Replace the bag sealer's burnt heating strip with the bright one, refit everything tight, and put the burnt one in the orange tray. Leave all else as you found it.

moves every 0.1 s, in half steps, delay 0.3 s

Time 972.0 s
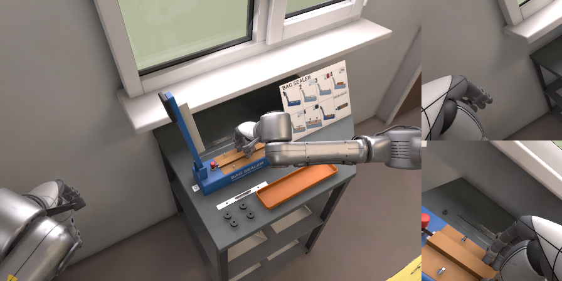C547 R520679400499600502453497588016t516533634i526565635m507565635r489544570e621641365 L421636321508600504547500412104t509510633i525388635m506387635r489387631e420586207

R504498500t503527490r500500497
R504490500t503527490r500501497
R504482500t503527490r500501497
R504476500t503527490r500501497
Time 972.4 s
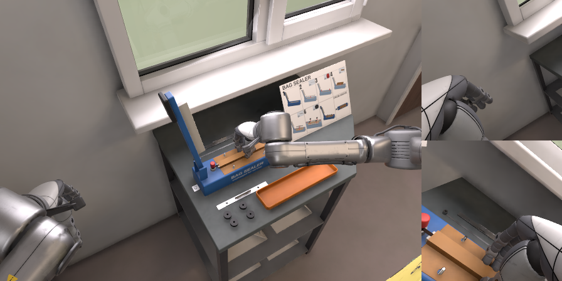C547 R520679400499600502453497588015t516533634i526565635m507565635r489544566e621641365 L421636321508600504547500412104t509510633i525388635m506387635r489387631e420586207

R502476500t503527490r500501497
R502480500t502527490
R502486500t502527490r500501499
Rt502527490
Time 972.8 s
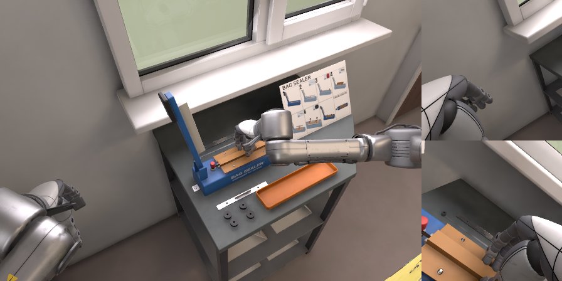C547 R521676400499600503453497588015t516533634i526565635m507565635r489545562e621640366 L421636321508600504547500412104t509510633i525388635m506387635r489387631e420586207

Rt502527490
Rt502527490m499486494
Rt502527490
R504490498t502527490
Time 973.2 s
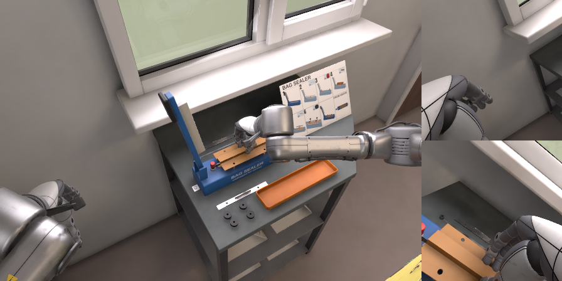C547 R521674400499600503453497588015t516533634i526565635m507565635r489546561e620639366 L421636321508600504547500412104t509510633i525388635m506387635r489387631e420586207

R506474500t502527490
R518462503t502527490e513480515
R535456510t502527490
R559460516t502527490
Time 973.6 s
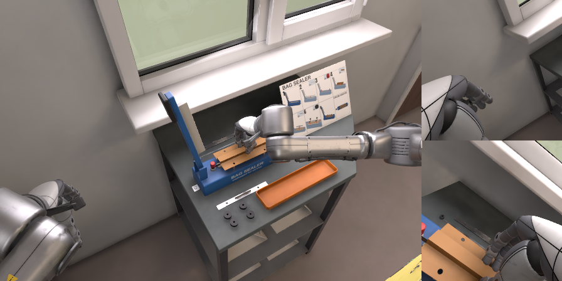C547 R521673400499600503453497588015t516533634i526565635m507565635r489546561e621639367 L421636321508600504547500412104t509510633i525388635m506387635r489387631e420586207

R584472520t502527490
R600486523t502527489
R606498527t502527489
R606504527t502527489m499486493e599466485
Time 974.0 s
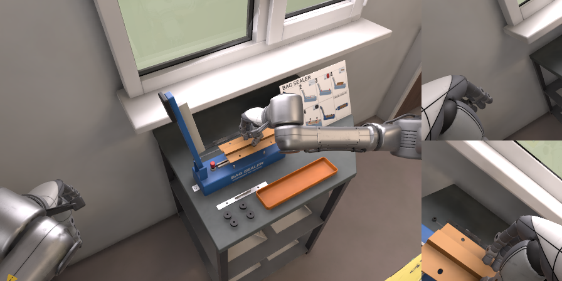C547 R529665402499600503453497588015t516533634i526565635m507565635r489546561e631634368 L421636321508600504547500412104t509510633i525388635m506387635r489387631e420586207

R606506527t502527490
R606506527t502527490
R606508527498500498500t502527490
R602506527t502527490
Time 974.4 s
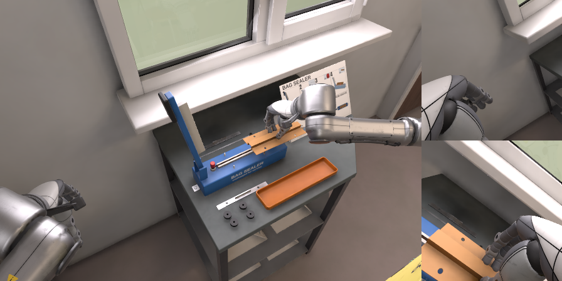C547 R554665409499600503453497588015t516533634i526565635m507565635r489546561e653628365 L421636321508600504547500412104t509510633i525388635m506387635r489387631e420586207

R598506525t502527490
R584514520t502527490
R567528515t502527490
R545548511t502527490e523500478
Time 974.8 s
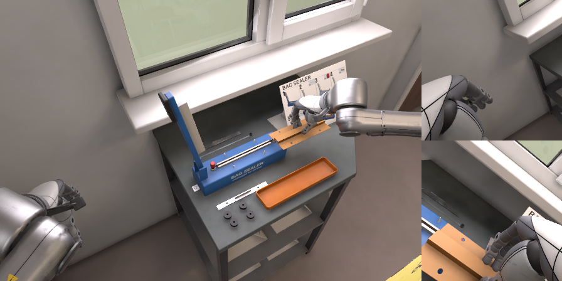C547 R575666415499600502453498588015t516533634i526565635m507565635r489546561e670619358 L421636321508600504547500412104t509510633i525388635m506387635r489387631e420586207

R526568506t502527490e505522480
R514580501t502527490
R506580498t502527490
R500564498502500500500t502527490
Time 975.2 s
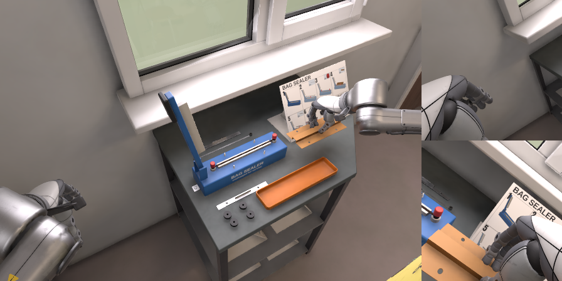C547 R585676418499600501453498588015t516533634i526565635m507565635r489546561e676618353 L421636321508600504547500412104t509510633i525388635m506387635r489387631e420586207

R500550498t502527490
R502534498t502527490
R502524498t502527490
R500514500t502527490
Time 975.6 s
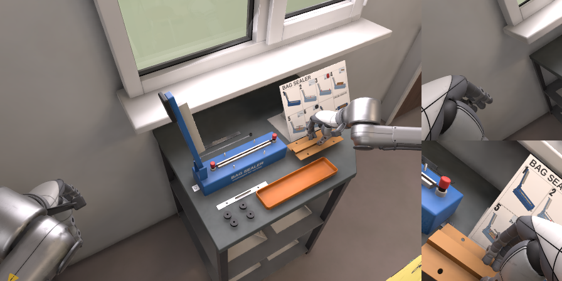C547 R586689418500600502453498588015t516533634i526565635m507565635r489546561e673626349 L421636321508600504547500412104t509510633i525388635m506387635r489387631e420586207

Rt502527490
Rt502527490
Rt502527490
Rt502527490
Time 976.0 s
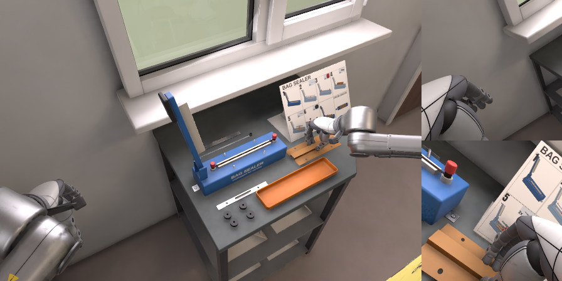C547 R586694418500600502453498588015t516533634i526565635m507565635r489546561e672629348 L421636321508600504547500412104t509510633i525388635m506387635r489387631e420586207

Rt501514496i499494498m500493497
Rt500500501i500499500m500499500
Rt500499500i500501500m500501500
hold
Rt500501499i500501500m500501500
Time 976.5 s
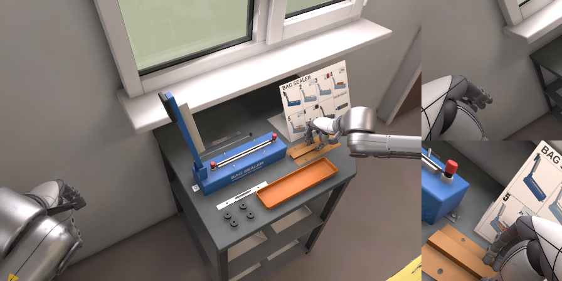C547 R586694418500600502453498588016t516533634i526565635m507565635r489546561e672629348 L421636321508600504547500412104t509510633i525388635m506387635r489387631e420586207

Rt500500499i500501500m500501500
Rt499496500i500505500m500505500
Rt499495500i500506500m500508500r500498505
Rt499497500i500505500m500506500r500497507
Rt500499500i500503500r500498507
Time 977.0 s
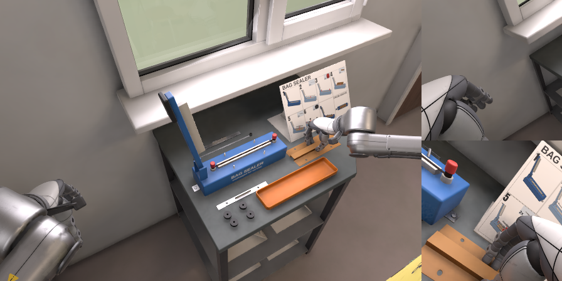C547 R586694418500600502453498588022t515530634i526568635m507568635r489546561e672629348 L421636321508600504547500412104t509510633i525388635m506387635r489387631e420586207

R502492498t500501500r500500505
R502482498r500500504
R502470498
R500464500
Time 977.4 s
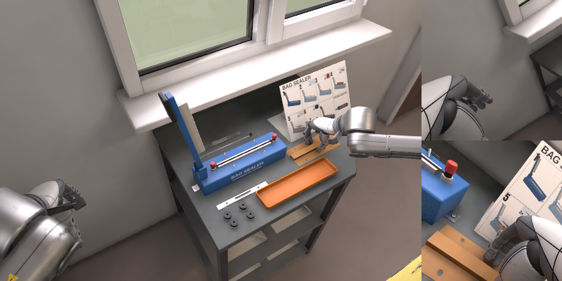C547 R586693418500600502453498588031t515527634i526573635m507574636r489544569e673628348 L421636321508600504547500412104t509510633i525388635m506387635r489387631e420586207

R500470500
R500484498
hold
hold
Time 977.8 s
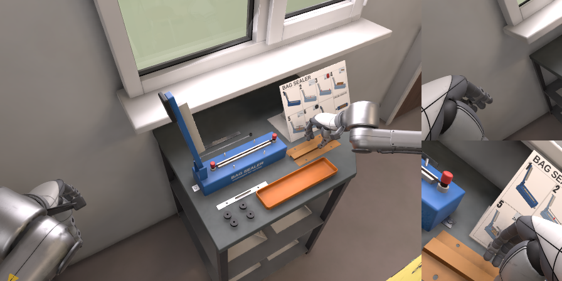C547 R586688418500600502453498588030t515527634i526573635m507574636r489543571e674625349 L421636321508600504547500412104t509510633i525388635m506387635r489387631e420586207

hold
Rt499496501i499506502m499496497
Rt498485502i497519503m498482485
Rt496473501i495529501m499474466
Rt495469498i492530497m500481456
Rt497477497m501492464
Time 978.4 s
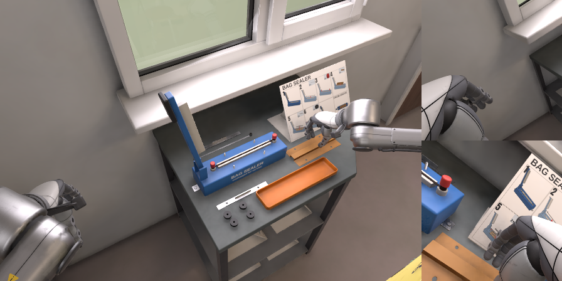C547 R586687418500600502453498588036t514522635i525582637m506566630r489543571e674625349 L421636321508600504547500412104t509510633i525388635m506387635r489387631e420586207

Ri496509498m501498483
Rm501499494
Rm500500497
R502496500500498500500t500504501i499499501
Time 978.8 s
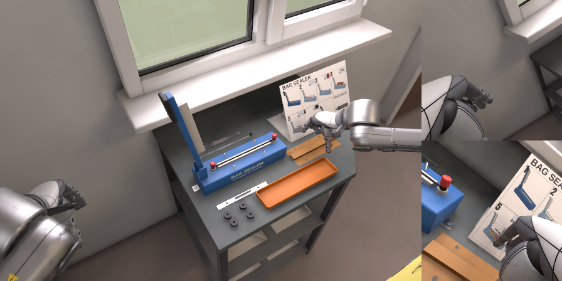C547 R586687418500600502453498588073t509490633i517612634m506547583r489543571e674625349 L421636321508600504547500412104t509510633i525388635m506387635r489387631e420586207

R500492500500496500500t501507501i499496501m500501499
R496486498500492500500t502510501i500493501
R488482497498486502500t502510500i500491500
R482478497498482502500t502510500i500490500
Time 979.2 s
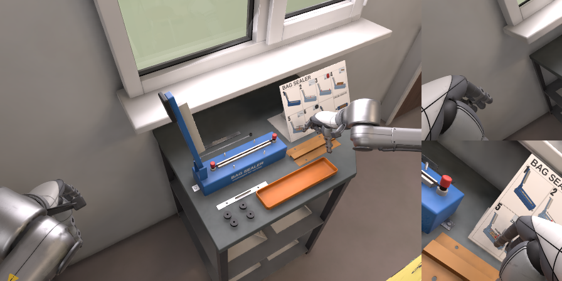C547 R586687418500600502451498587066t510495634i516608635m507547580r489543571e674624350 L421636321508600504547500412104t509510633i525388635m506387635r489387631e420586207

R474476496498478502500t502509497i500490498
R466474496498474504500t502509494i500490495
R458472495498470504500t502510491i500490492
R454472495498466504500t502510491i500491490e483460543
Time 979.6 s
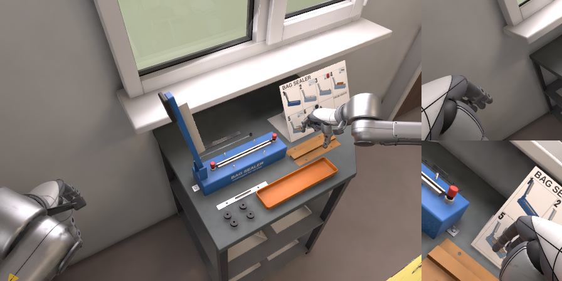C547 R581682417498600501440498580046t512509633i516594635m507547581r489543571e675620354 L421636321508600504547500412104t509510633i525388635m506387635r489387631e420586207

R452470495496464504500t502510494i500491493
R452470495496466504500t502509497i501491497
R450470496496466506500i501490499
R450470496496466506500i501495500
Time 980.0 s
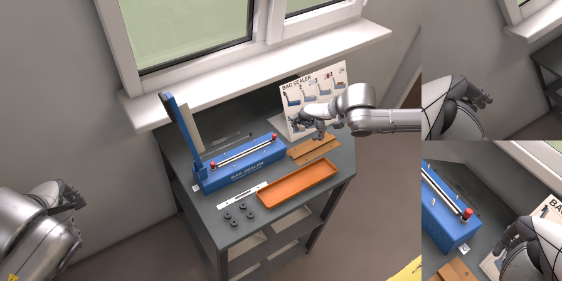C547 R572678416496600499424498565028t515520623i516582624m507547581r489543571e672612362 L421636321508600504547500412104t509510633i525388635m506387635r489387631e420586207

R454470497496466504500t500502500i500495500
R454472495496466504500t500503500i500497500
R456478495498470504500t500503500
R460482495498472504500i500498499
